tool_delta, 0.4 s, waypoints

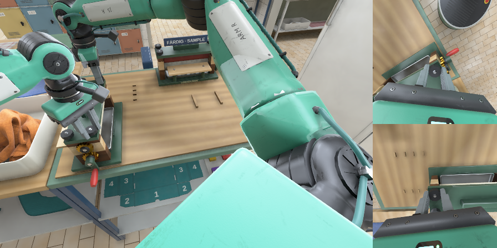R -312 371 565, 0 100 0, 35 0 -94, 27. L -257 372 321, 0 100 0, -48 0 -88, 28. Base. Head -44 47. Camera 534, 0 74 68, 100 0 0

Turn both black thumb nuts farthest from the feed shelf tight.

R500499500500500525512 L500500499499500499472 B500500500
